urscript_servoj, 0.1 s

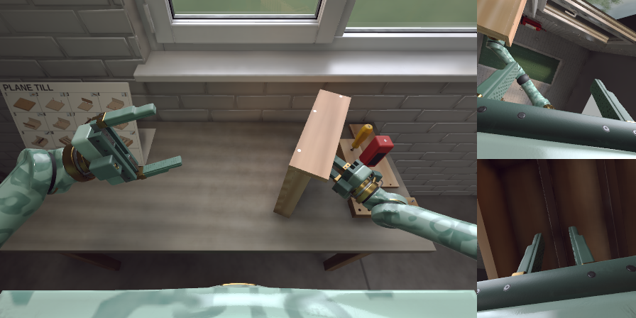R joints 25 55 -68 84 34 45 -96, 476 -243 182, 77 64 0, 1 0 -100, 38. L joints -1 48 -12 124 148 -49 32, 360 133 405, 25 -96 12, 14 16 98, 110. Torso joints 437. Base. Head 0 55. Camera 108 0 703, 57 0 -82, 0 -100 0
servoj([0.4392, 0.9531, -1.1936, 1.4695, 0.5931, 0.7805, -1.6809]) # right
rq_move(167) # right
servoj([-0.0101, 0.8399, -0.2053, 2.1667, 2.5754, -0.8574, 0.5646]) # left
rq_move(0) # left
set_torso([0.437])
set_base([0.000, 0.000, 0.0000])
set_head([0.0000, 0.9599])

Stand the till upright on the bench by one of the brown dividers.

servoj([0.4465, 0.9419, -1.1939, 1.4618, 0.5942, 0.7713, -1.6775]) # right
set_base([0.000, 0.000, -0.0001])
set_head([-0.0017, 0.9604])
